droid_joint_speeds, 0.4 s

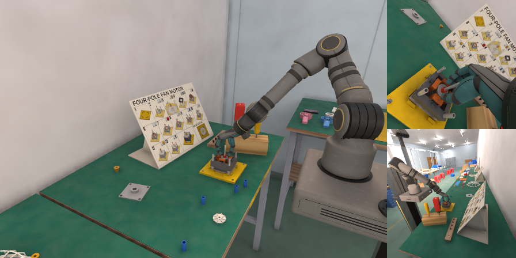R joints 68 47 61 130 55 -27 -90, 465 -41 79, 0 -1 -100, 100 0 0, 22, tips 12 22 105, 20 56 105, 6 57 105. Torso joints 591. Base. Camera 144 818 577, 44 -81 -40, -88 -48 1

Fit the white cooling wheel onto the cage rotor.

[0.14, -0.71, 0.28, 0.11, 0.99, 0.44, -0.56, 0.38, 0.000, -0.034, 0.002, 0.000, 0.034, 0.000, 0.000, 0.035, 0.000, -0.001, 0.000, 0.000, 0.000]
